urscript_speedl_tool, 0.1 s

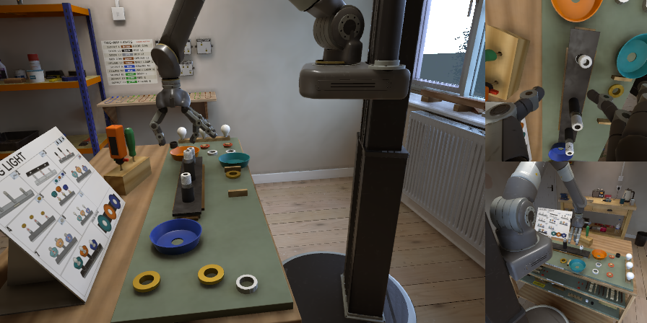R -238 315 1076, 1 100 0, 99 -1 17, 81, tips 0 -53 176, 30 124 157, 0 51 178, -30 124 157. Base. Camera 476, -1 35 94, 100 3 0

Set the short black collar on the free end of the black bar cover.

speedl(in_tool([0.275, -0.029, 0.051, 0.01, -0.01, 0.11]), a=5)
rq_move(119)
set_thumb([0.000, 0.000, 0.000])
set_index([0.000, 0.000, 0.000])
set_middle([0.000, 0.000, 0.000])
set_ring([0.000, 0.000, 0.000])
set_base([0.000, 0.000, 0.00])
